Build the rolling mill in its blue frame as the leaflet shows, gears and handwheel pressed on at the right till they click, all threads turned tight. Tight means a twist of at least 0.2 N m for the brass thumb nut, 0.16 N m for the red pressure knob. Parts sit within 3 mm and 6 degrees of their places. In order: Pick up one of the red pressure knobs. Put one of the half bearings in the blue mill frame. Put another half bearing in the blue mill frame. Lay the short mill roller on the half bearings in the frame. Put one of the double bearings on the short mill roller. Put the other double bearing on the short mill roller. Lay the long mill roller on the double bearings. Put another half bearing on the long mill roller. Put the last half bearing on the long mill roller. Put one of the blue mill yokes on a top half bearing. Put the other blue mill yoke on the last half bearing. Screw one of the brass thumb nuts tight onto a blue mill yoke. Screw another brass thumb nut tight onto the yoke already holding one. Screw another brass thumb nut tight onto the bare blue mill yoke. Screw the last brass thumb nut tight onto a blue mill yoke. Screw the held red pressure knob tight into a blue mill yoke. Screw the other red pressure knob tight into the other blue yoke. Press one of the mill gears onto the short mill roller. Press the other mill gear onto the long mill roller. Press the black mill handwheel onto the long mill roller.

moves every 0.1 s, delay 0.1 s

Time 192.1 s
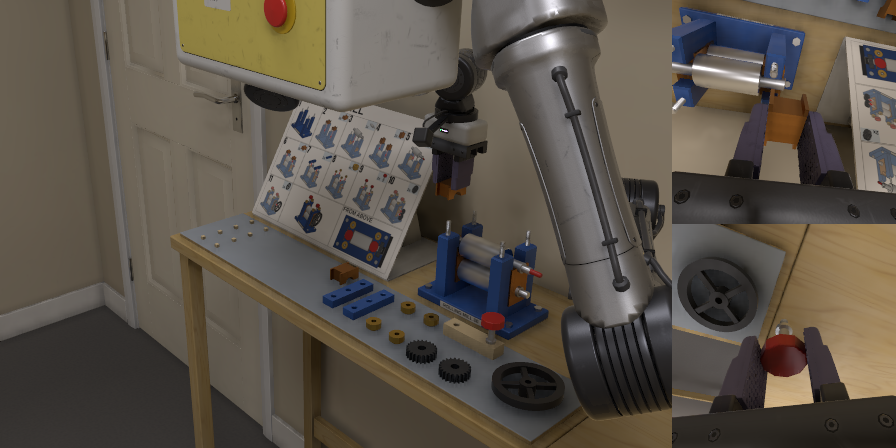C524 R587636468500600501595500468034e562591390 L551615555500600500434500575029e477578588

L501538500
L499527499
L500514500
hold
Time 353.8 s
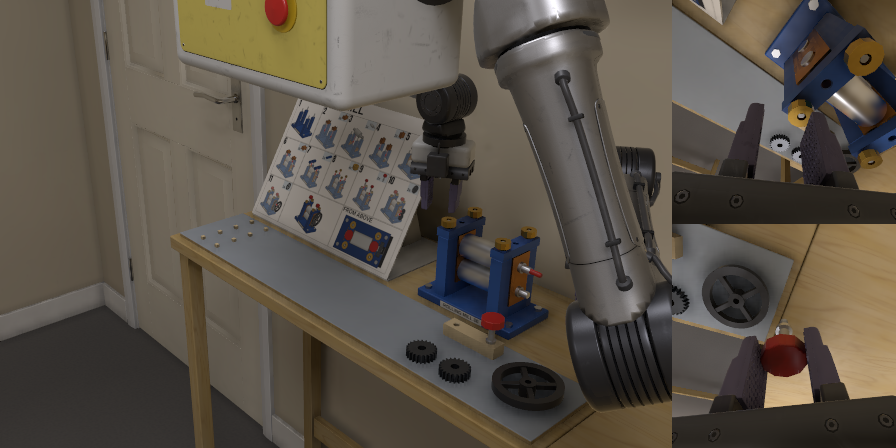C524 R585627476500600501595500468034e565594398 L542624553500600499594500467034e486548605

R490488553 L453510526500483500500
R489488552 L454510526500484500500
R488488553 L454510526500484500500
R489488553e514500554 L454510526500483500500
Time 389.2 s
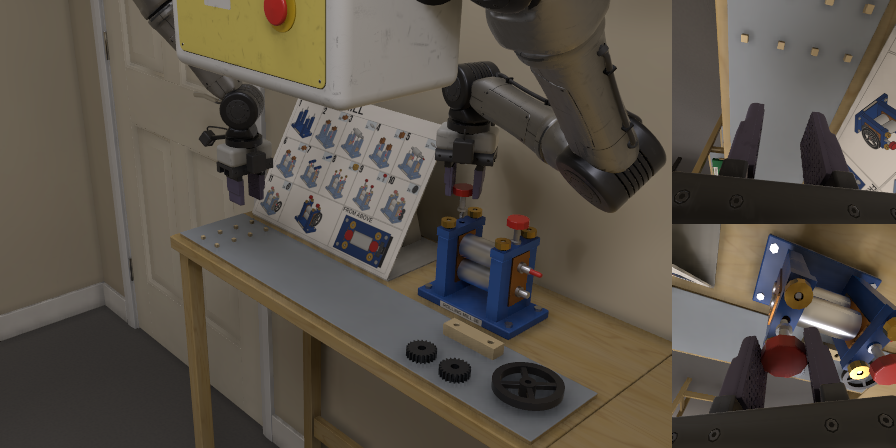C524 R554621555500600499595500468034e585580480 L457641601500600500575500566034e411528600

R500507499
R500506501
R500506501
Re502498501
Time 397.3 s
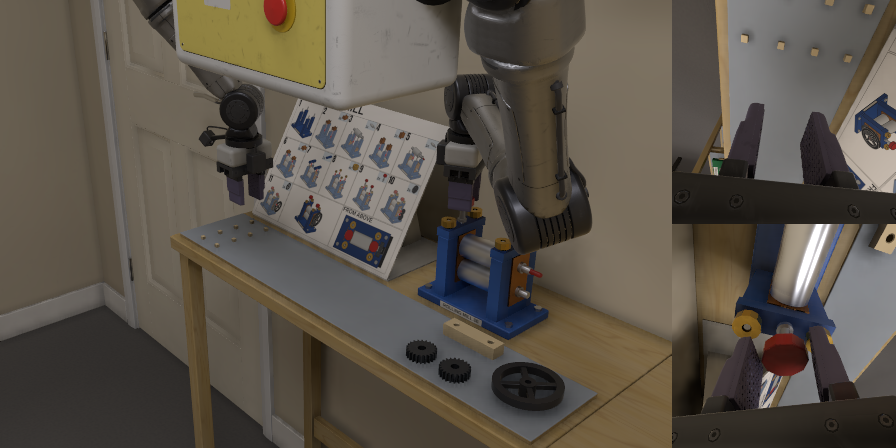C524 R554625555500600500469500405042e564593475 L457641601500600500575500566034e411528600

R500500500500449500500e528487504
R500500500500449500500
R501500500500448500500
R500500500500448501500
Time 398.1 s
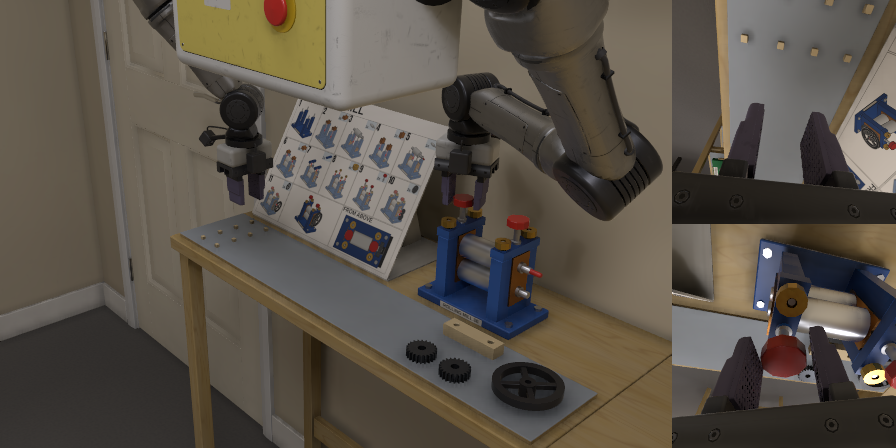C524 R554625555500600500593500464042e584582479 L457641601500600500575500566034e411528600

R500500501499448500500
R499500500500448501500
R500500499500448501500
R501500500500449500500
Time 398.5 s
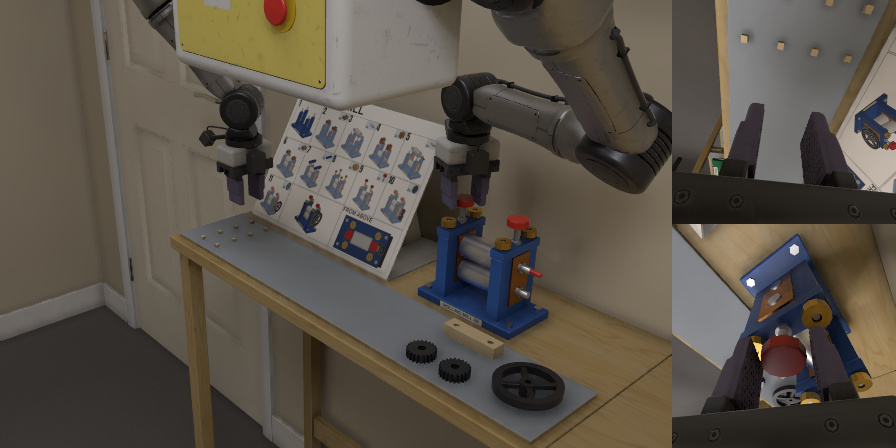C524 R554625555500600500588500547042e592572482 L457641601500600500575500566034e411528600

R500500501500449500500
R500500500500449500500
R500500499500449500500
R500499500500448500500e509481509
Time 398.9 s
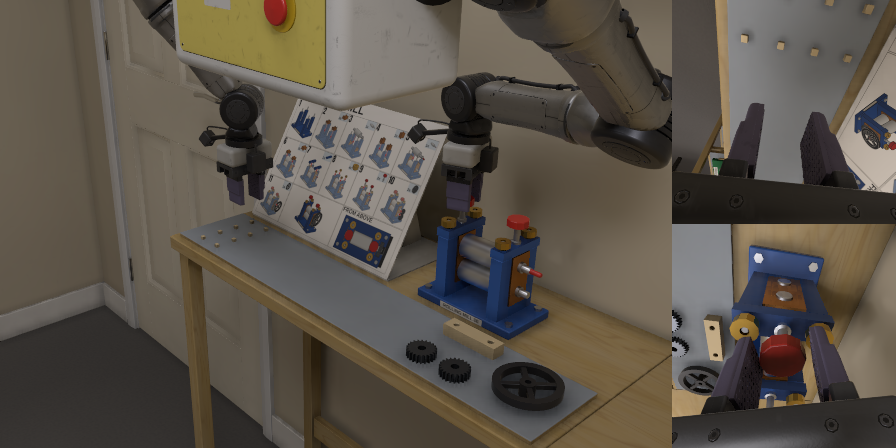C524 R555625555500600500541500591042e595567485 L457641601500600500575500566034e411528600

R500499500500448500500
R500500501500449500500
R500501500499452500485
R500500500500469500500
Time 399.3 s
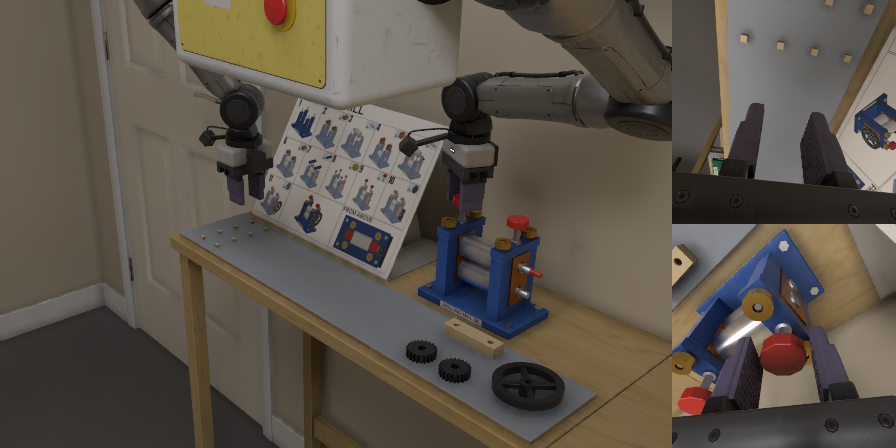C524 R554625555500600500459500591042e599559489 L457641601500600500575500566034e411528600

R500499500500492500500
R500500499500520500500
R499500500500542500500
R499500500500552500500
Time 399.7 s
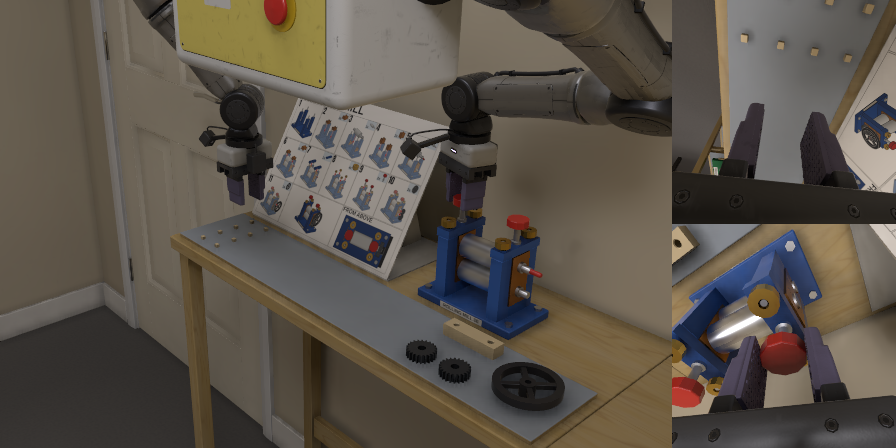C524 R555625555500600500479500598034e598561488 L457641601500600500575500566034e411528600

R499500500500553501500
R499500501500554501493e493515493
R499500501500554500500
R500500501500554500500
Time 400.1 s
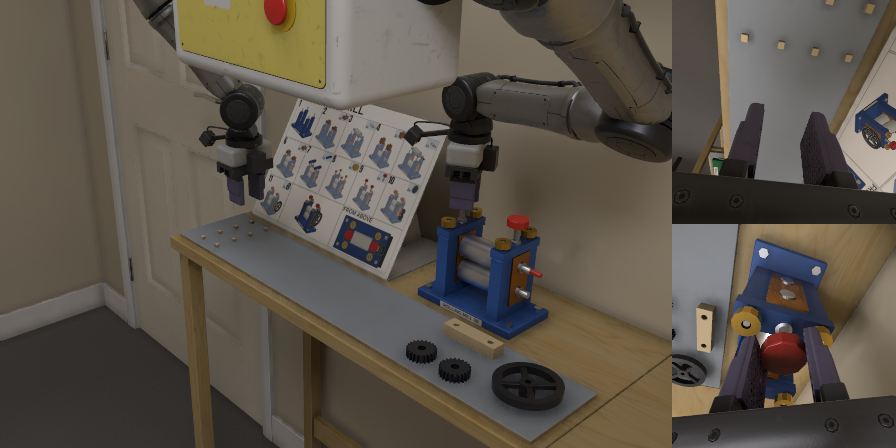C524 R555625554500600499545500589034e596566486 L457641601500600500575500566034e411528600

R500500501501554500500
R500500502501554500500
R500500502501554500500
R500500502501554500500
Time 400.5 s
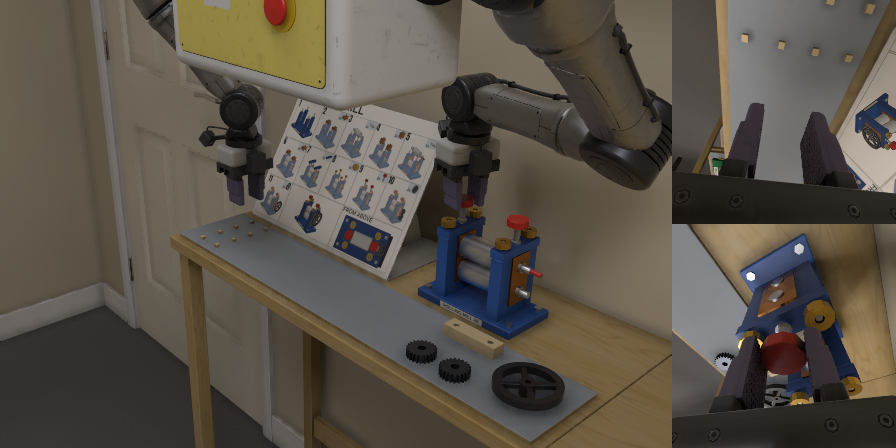C524 R554625554500600499595500532034e592573482 L457641601500600500575500566034e411528600

R501500502501554500500e486515494
R501500502501554500500
R501500502500554500500
R501500502500554500500
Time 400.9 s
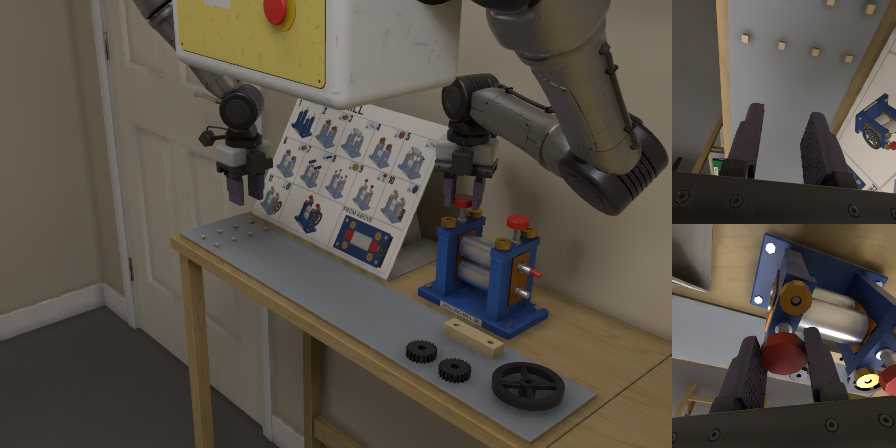C524 R554625554500600500590500456034e586580479 L457641601500600500575500566034e411528600

R502500502501554499500
R502500502501553499500
R502500502500554500500e478513496
R502500502500554500500
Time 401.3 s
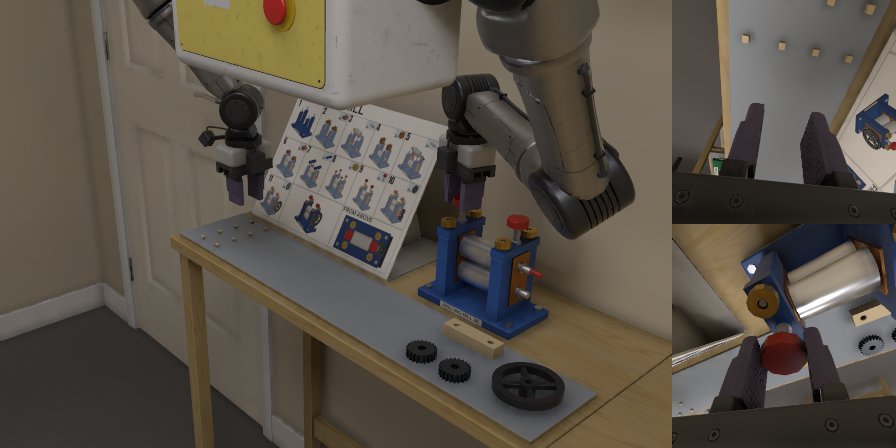C524 R554625554500600500532500405034e576587477 L457641601500600500575500566034e411528600

R503500501500554499500
R503500501500554499500
R503500501500550499500e475510498
R503500500500531500500
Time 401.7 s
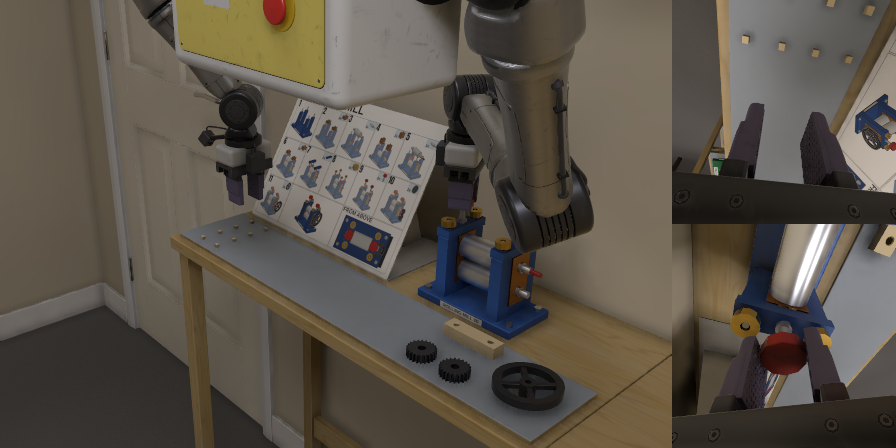C524 R554625555500600500456499410034e565592475 L457641601500600500575500566034e411528600

R502500500500512500500
hold
hold
R501500500500500500500
hold
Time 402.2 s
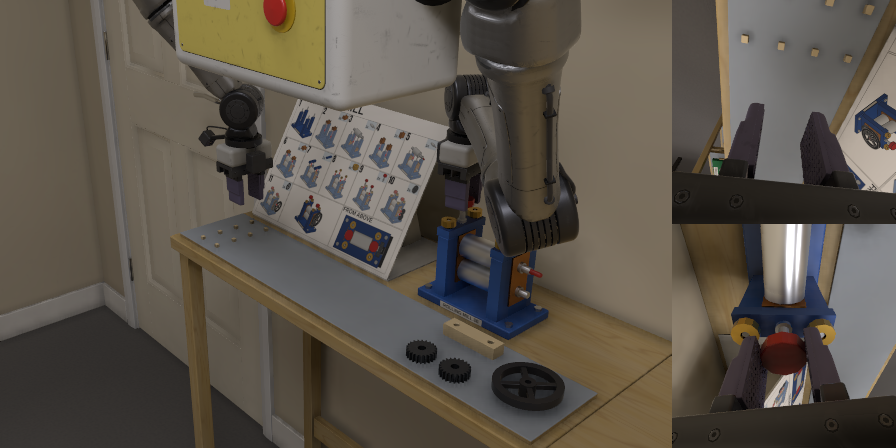C524 R554625555499600500439499420034e561594475 L457641601500600500575500566034e411528600

hold
hold
R500500500500500500500
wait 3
R501500500500499500510
R501500500500499500508
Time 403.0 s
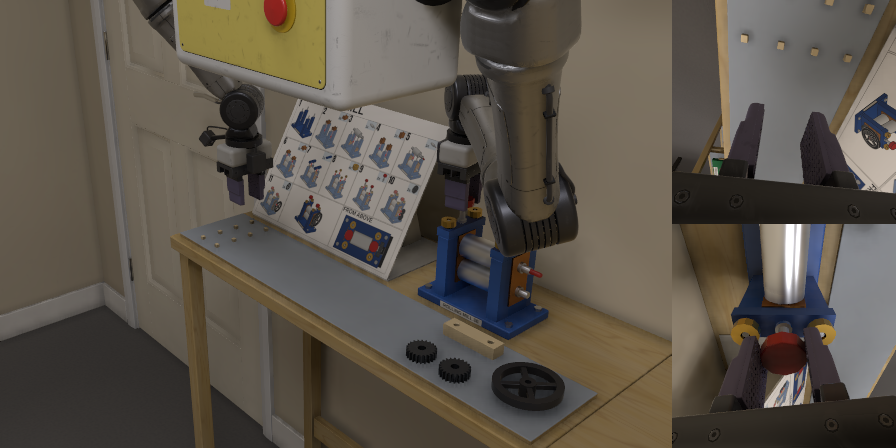C524 R554625555499600500439499421034e561594475 L457641601500600500575500566034e411528600

R502500500500496499500
R502500500500478499500
R501500500500458500500
R500500500500449500500
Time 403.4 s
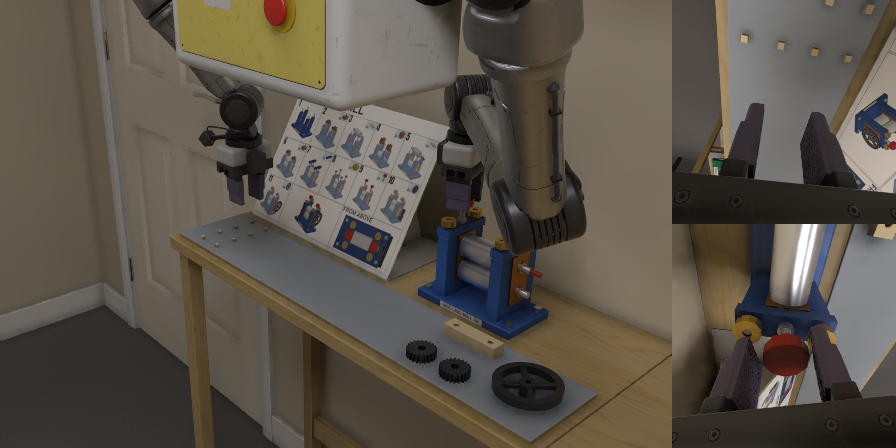C524 R554625555500600500458500409043e563593475 L457641601500600500575500566034e411528600

R500500500500448500500e529487503
R500500500500447501500
R501499500499447501500
R500500500499448500500
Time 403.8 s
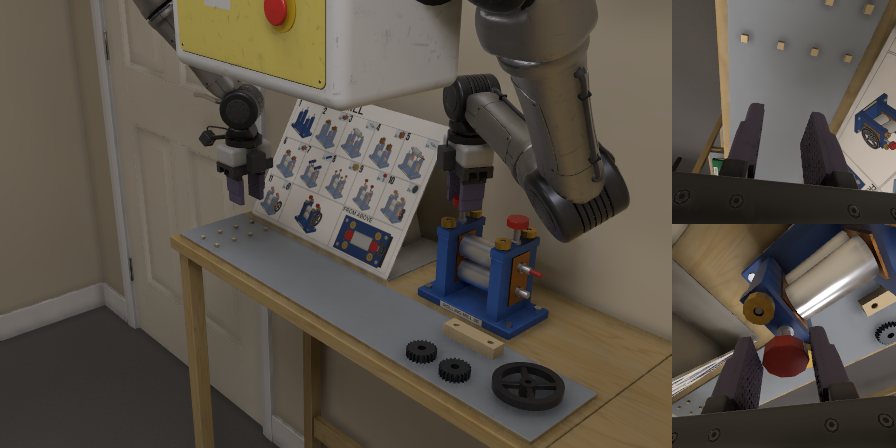C524 R555625555500600500542500409042e577587477 L458641601500600500575500566034e411528600

R499500500500448500500
R500500500500447501500e522483506
R500500500500447501500
R501500500500447500500
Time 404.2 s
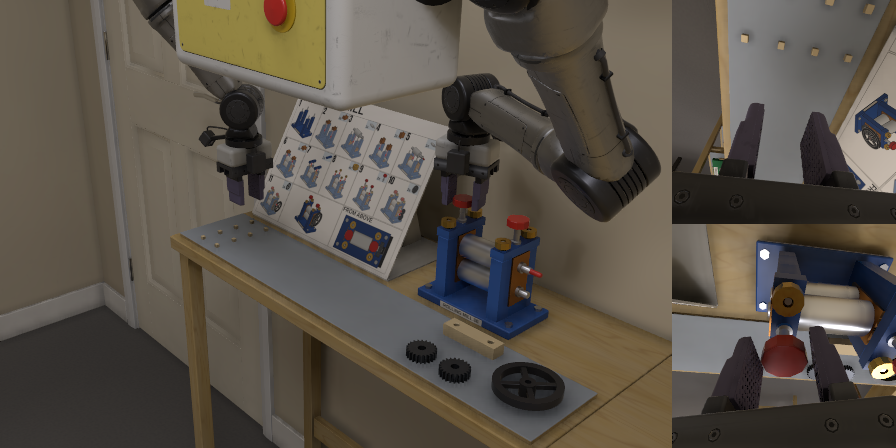C524 R554625555500600500590500456042e583582479 L457641601500600500575500566034e411528600

R499500499500448500500
R499499500500448500500
R500500500500448500500
R501500500499447500500
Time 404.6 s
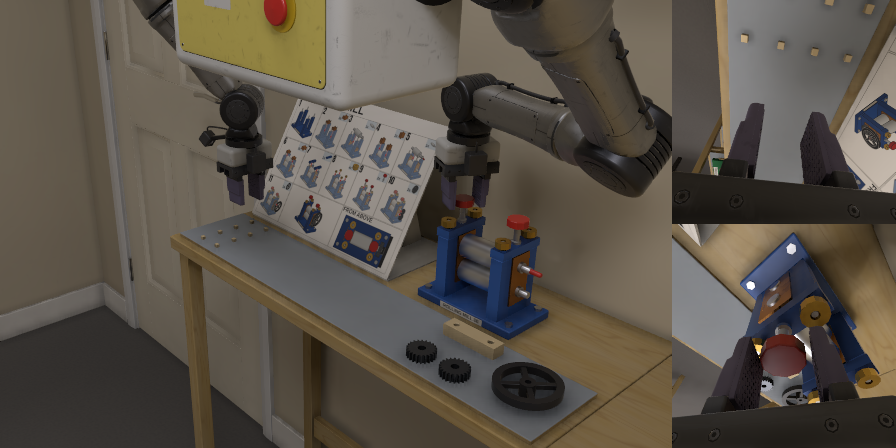C524 R554625555500600500592500540042e592573482 L457641601500600500575500566034e411528600

R500500500499447500500e513480509
R500499501500448500500
R500499500500448500500
R500500499500447501500
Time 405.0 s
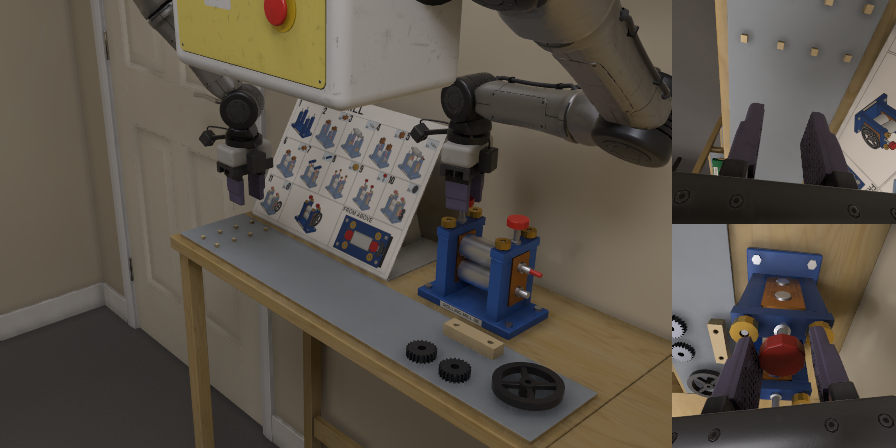C524 R555625555501600500547500588042e595567485 L457641601500600500575500566034e411528600

R500500500500447501500
R500500501500447500500
R500500501500451500485
R500500500500469500500
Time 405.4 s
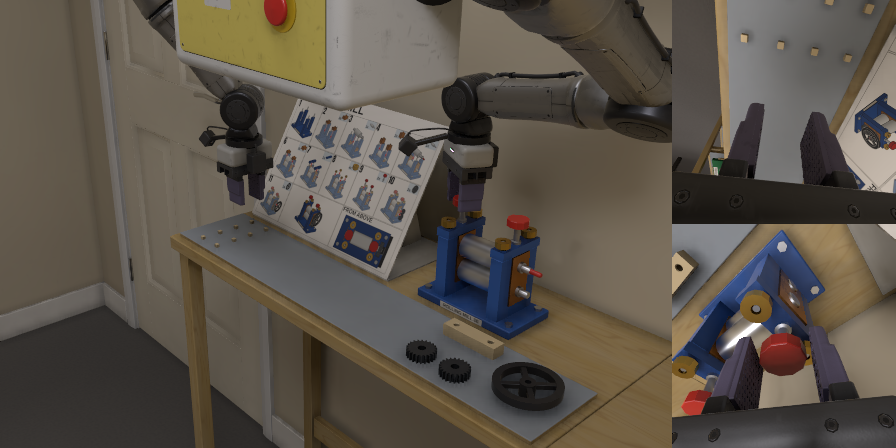C524 R554625555500600500471500596042e598561488 L457641601500600500575500566034e411528600

R500500499500492500500
R500500499500519500500
R499500500500541500500
R499500500500551500500e495513494
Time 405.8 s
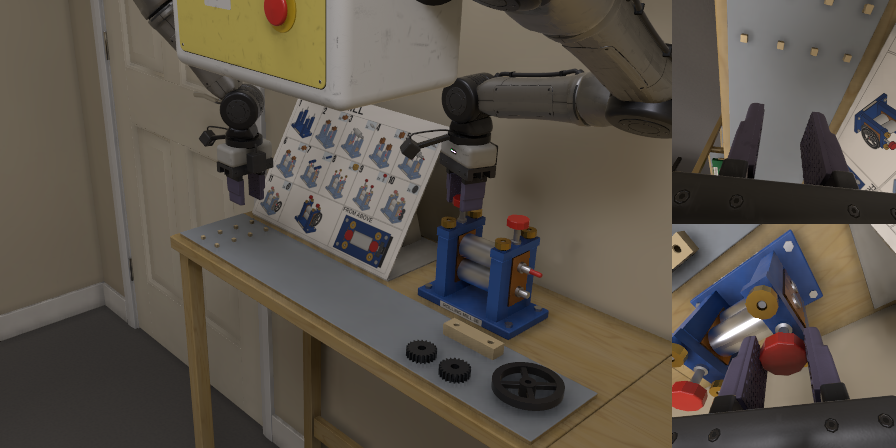C524 R555625555500600500482500598034e598561488 L457641601500600500575500566034e411528600

R499500500500552500500
R499500501500552500500
R499500501500553500500
R500500501501553501500
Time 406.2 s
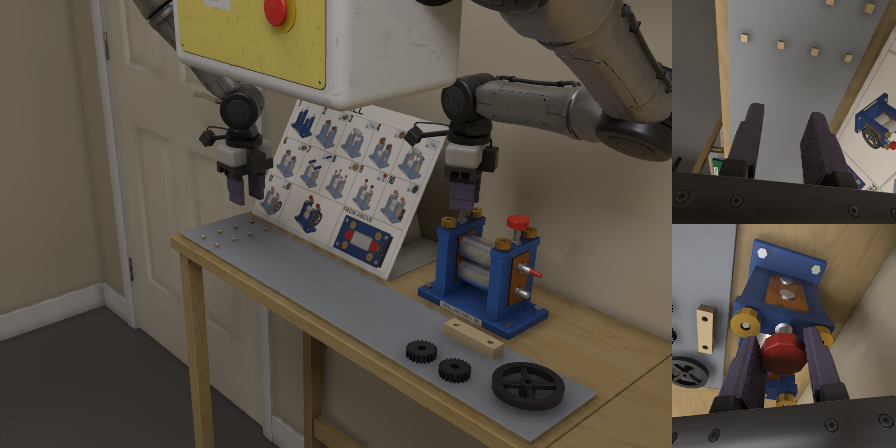C524 R555625554501600499547500588034e596566486 L457641601500600500575500566034e411528600

R500500502501552501500
R500500502501553500500
R500499502500553500500e488515494
R500499502500553500500
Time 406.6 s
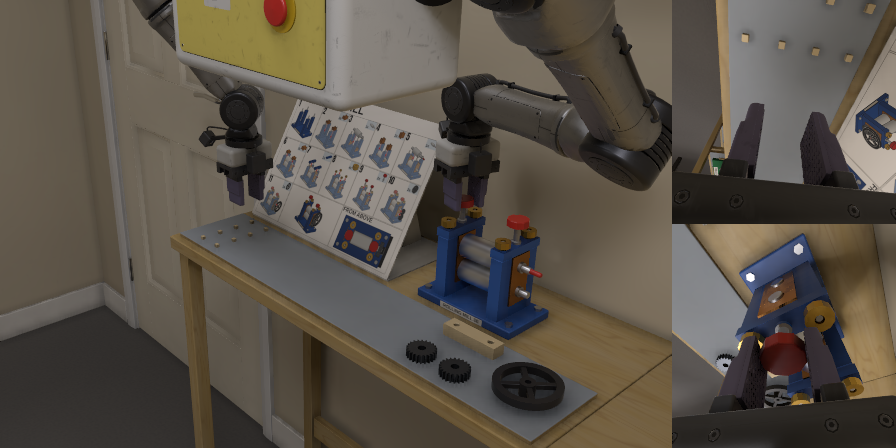C524 R554625554500600499598500522034e591575482 L457641601500600500575500566034e411528600

R501499502501553500500
R501499502501552500500
R501499502501552500500
R501499502500553500500
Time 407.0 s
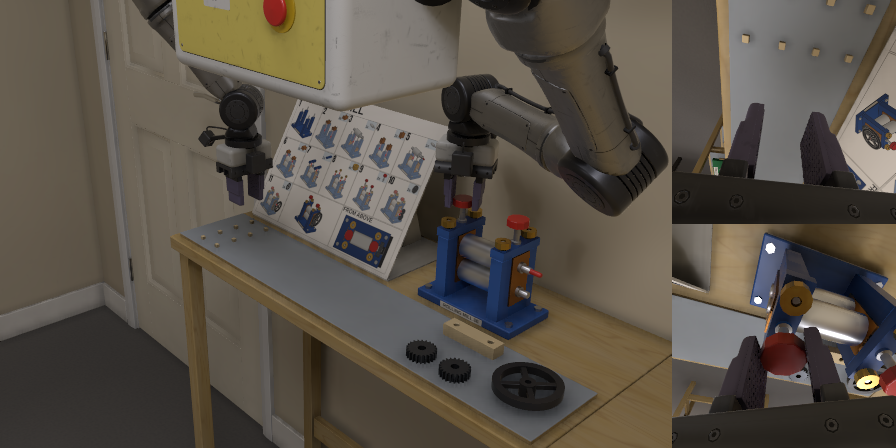C524 R554625554500600499590500456034e586580479 L457641601500600500575500566034e411528600

R502499502500553500500e481514495
R502499502501552499500
R502499502501552499500
R502499502500552500500
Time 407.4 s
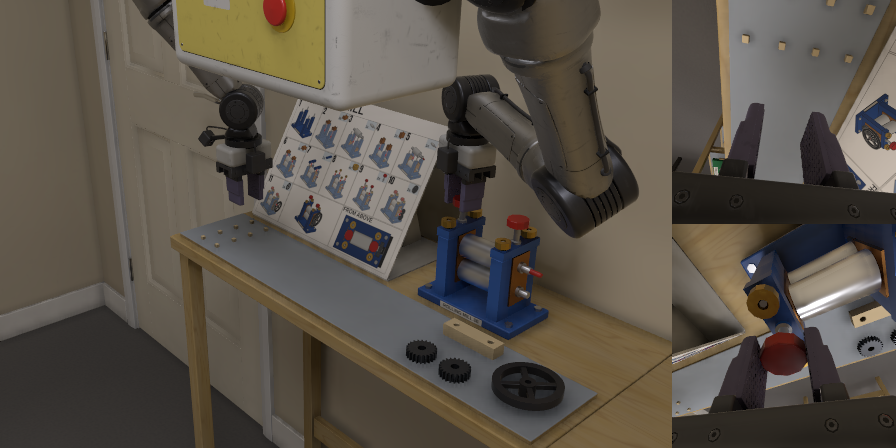C524 R554625554500600500534500406034e577587477 L457641601500600500575500566034e411528600

R503499501500553500500e477512497
R503499501500553499500
R503499501500549499500
R503499500500531499500
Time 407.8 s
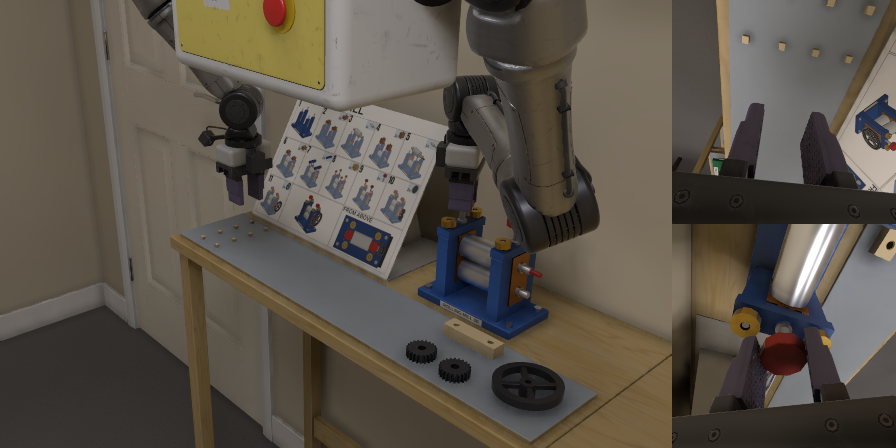C524 R554625555500600500459500409034e566592475 L457641601500600500575500566034e411528600

hold
hold
hold
R501500500500500500500
hold
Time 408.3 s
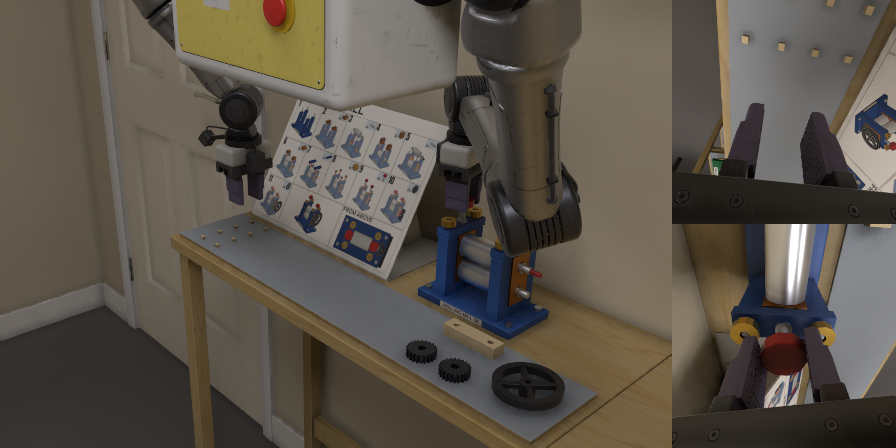C524 R554625555500600500443500418034e562594475 L457641601500600500575500566034e411528600

hold
hold
R501500500500500500500
hold
hold
